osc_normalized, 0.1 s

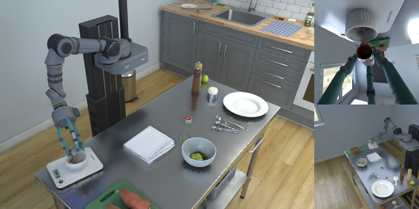R 390 -571 134, 83 -30 -48, -1 84 -54, 56. Base. Camera 1238 -1025 1009, -53 63 -57, 76 65 1

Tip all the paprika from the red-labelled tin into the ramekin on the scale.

[-0.009, 0.000, 0.006, 0.000, -0.052, -0.004, 0.25, 0.000, 0.000, 0.000]
